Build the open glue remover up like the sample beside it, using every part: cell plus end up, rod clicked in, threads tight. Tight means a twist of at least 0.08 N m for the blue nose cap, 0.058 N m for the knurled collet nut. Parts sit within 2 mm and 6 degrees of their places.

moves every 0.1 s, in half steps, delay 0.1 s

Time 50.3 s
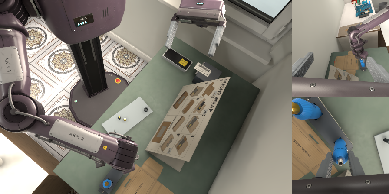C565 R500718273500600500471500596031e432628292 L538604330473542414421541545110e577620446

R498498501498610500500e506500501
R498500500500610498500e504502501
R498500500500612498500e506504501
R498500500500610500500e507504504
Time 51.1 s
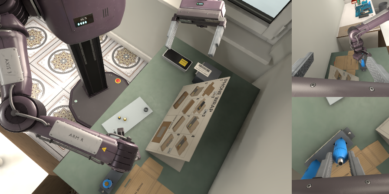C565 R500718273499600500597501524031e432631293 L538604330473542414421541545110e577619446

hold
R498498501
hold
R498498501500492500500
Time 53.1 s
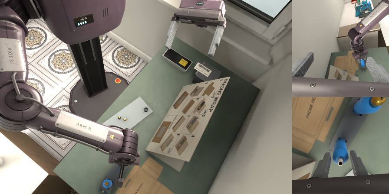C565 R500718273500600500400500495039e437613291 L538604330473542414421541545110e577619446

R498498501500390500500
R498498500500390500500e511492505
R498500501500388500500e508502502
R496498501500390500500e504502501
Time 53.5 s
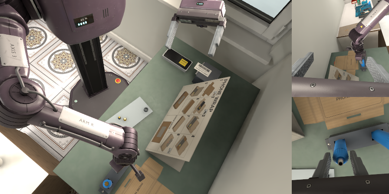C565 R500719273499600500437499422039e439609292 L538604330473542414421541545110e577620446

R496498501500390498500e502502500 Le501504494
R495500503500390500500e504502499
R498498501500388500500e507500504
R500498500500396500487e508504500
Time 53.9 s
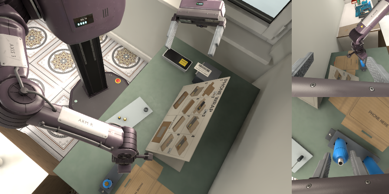C565 R500718273500600500516500401039e439608292 L538604330473542413421541545110e577620445

R498498500500436500500
R496498501500478500500
hold
hold
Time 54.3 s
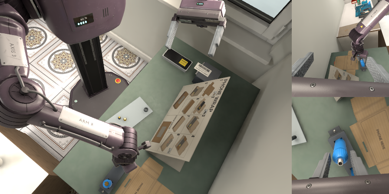C565 R500718273500600500553500415036e439608292 L538604330473542414421541545110e577620446

hold
R498498500500508500500
R498498501500548500493
R498498501500588500504
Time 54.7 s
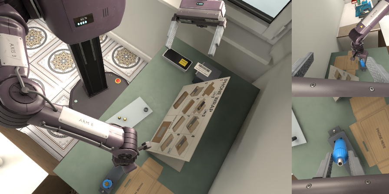C565 R500718273500600500547500412031e439608292 L538604330473542414421541545110e577620446

R498498501500606498500
R496500501500610498500
R496500501500612500500
R498498501500610500500
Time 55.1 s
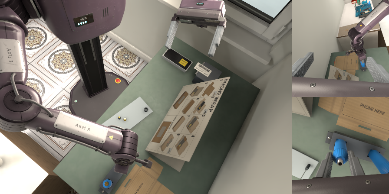C565 R500718273500600500469500405031e436614291 L538604330473542414421541545110e577620446

R498498501500610500500
R498500501500612500500
R498500501500612500500
R498498501500610500500
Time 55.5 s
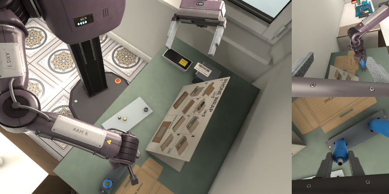C565 R500719273500600500408500461031e434620291 L538604330473542414421541545110e577620446

R498498501500610500500
R498500501500610500500
R498500501498612500500
R498498501498612500500
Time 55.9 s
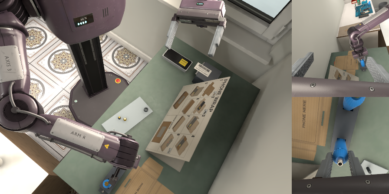C565 R500719273500600500409500542031e433626292 L538604330473542414421541545110e577620446

R498498501500610498500e501512502
R498500501500610498500e504500501
R498500501500610500500e508498502
R498498501500610500500e508500502
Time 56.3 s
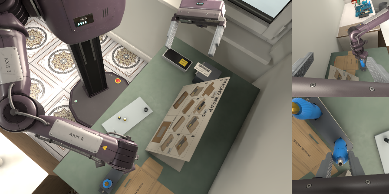C565 R500719273500600500471500596031e432629292 L538604330473542414421541545110e577620446

R498498501500612500500e503502503
R498500501500612500500e503500503
R498498501500610498500
R498498501500610498500e504504501
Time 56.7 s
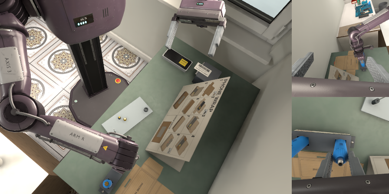C565 R500719273500600500552500585031e432629292 L538604330473542414421541545110e577620446

R498500501500610500500
R498498501500604500514
R498498501500564500508
R498500500500522498500
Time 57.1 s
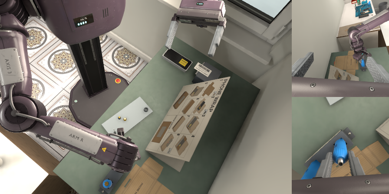C565 R500719273500600500597500524031e432631293 L538604330473542414421541545110e577620446

hold
R496498501500500500500
hold
hold
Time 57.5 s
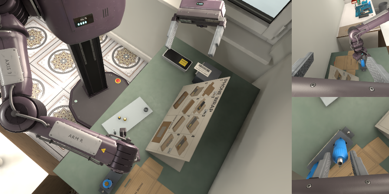C565 R500719273500600500598500520039e432632293 L538604330473542414421541545110e577620446

hold
hold
hold
R496498501
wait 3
R498498501500454500500e507472496
R498498501500406500500
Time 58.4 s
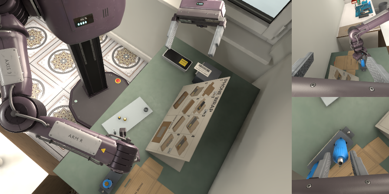C565 R500719273500600500597500525039e432631293 L538604330473542414421541545110e577620446

R496498501500390500500
R495500503500390500500
R496498501500390500500e509476498
R498498500500390500500
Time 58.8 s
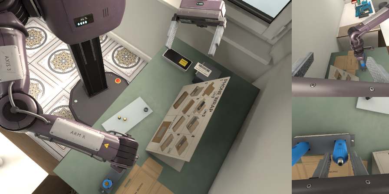C565 R499719273500600500547500588039e432626292 L538604330473542414421541545110e577620446

R500498502500388500500
R498498501500388500500e515474500
R496498501500390500500
R496498501500390500500
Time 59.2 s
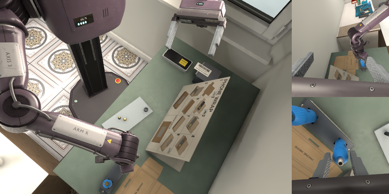C565 R500719273500600500465500594039e434620291 L538604330473542414421541545110e577620446

R498498501500390498500
R498498501500390500500
R498498501500390500500
R498498501500388500500
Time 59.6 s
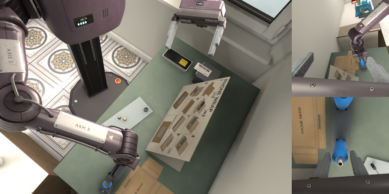C565 R500719273500600500407500537039e436614291 L538604330473542414421541545110e577620446

R498498501500390500500
R498498501500390500500
R496500499500390500500e514488503
R496498499500390498500e502500499
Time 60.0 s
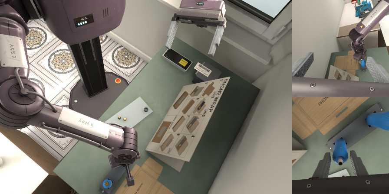C565 R499719273499600500411499455039e439609292 L538604330473542414421541545110e577620446

R498498501500390500500e506502501
R498498501500390500500e508502502
R498500501500388500500e506506501
R496500501500388500500e500510502
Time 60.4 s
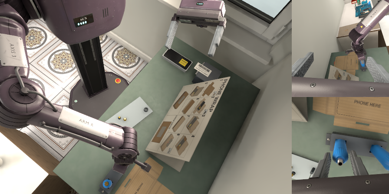C565 R500719273500600500474500403039e439608292 L538604330473542414421541545110e577620446

R496498501500390500500e504502501
R498498501500398500487e508498502
R498498501500436500500
R498500501500478500500
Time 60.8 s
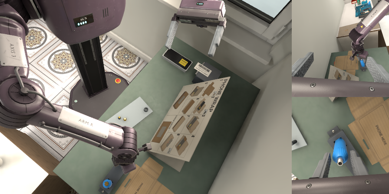C565 R500719273500600500549500413039e439608292 L538604330473542414421541545110e577620446

hold
hold
R496498501
R496498501500508500500
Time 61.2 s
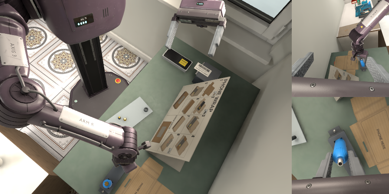C565 R500719273500600500552500415031e439608292 L538604330473542414421541545110e577620446

R498498501500546498493
R498498501500588498504
R496498501500608500500
R496498501500610500500
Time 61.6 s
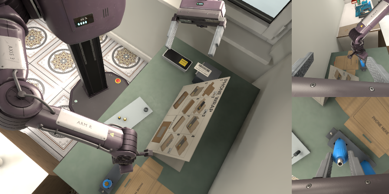C565 R500719273500600500510500401031e437611291 L538604330473542414421541545110e577620446

R496498501500610500500
R496500501500610500500
R498500501500610500500
R498498501500612500500
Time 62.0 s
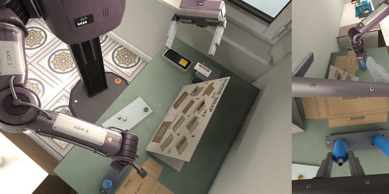C565 R499719273500600500433500426031e435617291 L538604330473542414421541545110e577620446

R498498501500610500500
R496498501500610500500
R496498501500612500500
R496498501500612500500
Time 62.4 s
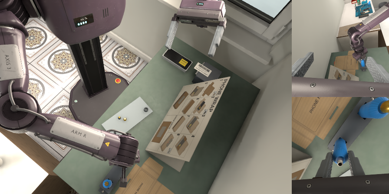C565 R500719273500600500400500501031e433623291 L538604330473542414421541545110e577620446

R498500501500610500500e503516505
R498500501500610500500
R498498501500610500500
R498498501500610500500e503510505
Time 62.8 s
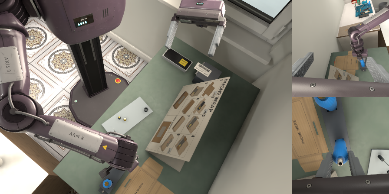C565 R499719273500600500435500576031e432627292 L538604330473542414421541545110e577620446

R498498501500610500500
R498498501500610500500e508498502
R498498501500612500500
R498498501500612500500e506498501
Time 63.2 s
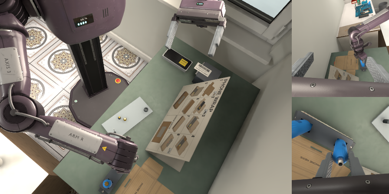C565 R499719273500600500512500599031e432629292 L538604330473542414421541545110e577620446

R498500501500612500500e506496501
R498498501500612500500e503500503
R496498501500612500500
R496500501500604500500e503512505
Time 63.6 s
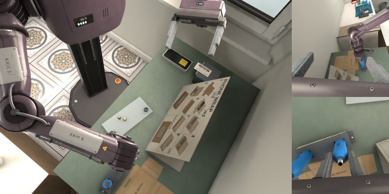C565 R500719273500600500576500565031e432629292 L538604330473542414421541545110e577620446

R496500501500564500500
R498500501500524500500
hold
hold
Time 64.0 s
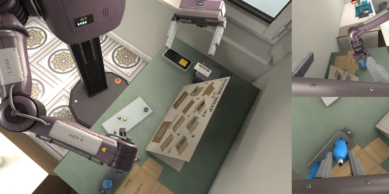C565 R499719273499600500598500520032e432631293 L538604330473542414421541545110e577620446

R498498501498500500514
R498498501499500498508
R496498501500500498500
hold
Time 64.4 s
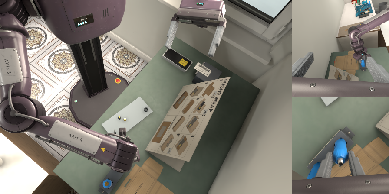C565 R499719273500600500598500520033e431631293 L538604330473542414421541545110e577620446

hold
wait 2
R498500501
hold
hold
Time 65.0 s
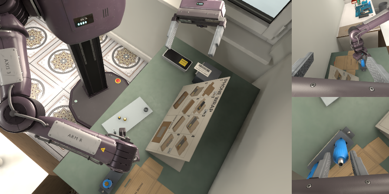C565 R499719273500600500598500521039e431631293 L538604330473542414421541545110e577620446

hold
R498476501500468500500e506468493
R500452502500432500500e508432485
R500436502500410500500e510400486
R494438507498398500479e507396489 Le502506492
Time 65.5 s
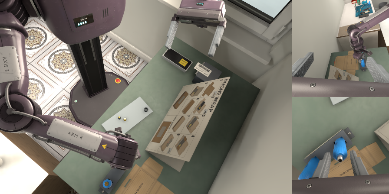C565 R500714273500600500590500544039e431624291 L538604330473542414421541545110e577619446

R492454516493394494500e484424492
R492478531491396487500e456460487
R491500543487400480500e447482491
R491512551479402478500e440488491
